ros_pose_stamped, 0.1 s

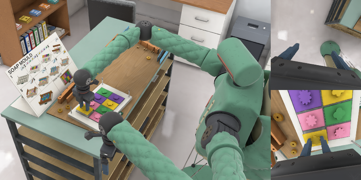R 777 127 65, 1 0 -100, -97 23 -1, 29. L 467 509 263, 0 0 -100, 0 -100 0, 110. Base. Camera 202 1159 1289, 20 -70 -68, -95 -32 5
right_pose: {position: {x: 0.7770, y: 0.1272, z: 0.0646}, orientation: {x: -0.622, y: 0.783, z: -0.003, w: 0.001}}
right_gripper: {position: 0.0294}
left_pose: {position: {x: 0.4665, y: 0.5090, z: 0.2633}, orientation: {x: 1.000, y: 0.000, z: -0.001, w: 0.001}}
left_gripper: {position: 0.1100}
base: {forward: 0.0000, left: 0.0000, turn_left: 0.000}

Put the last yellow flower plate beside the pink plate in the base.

right_pose: {position: {x: 0.7775, y: 0.1265, z: 0.0570}, orientation: {x: -0.622, y: 0.783, z: -0.003, w: 0.002}}
right_gripper: {position: 0.0198}
left_pose: {position: {x: 0.4666, y: 0.5092, z: 0.2632}, orientation: {x: 1.000, y: 0.000, z: -0.001, w: 0.001}}
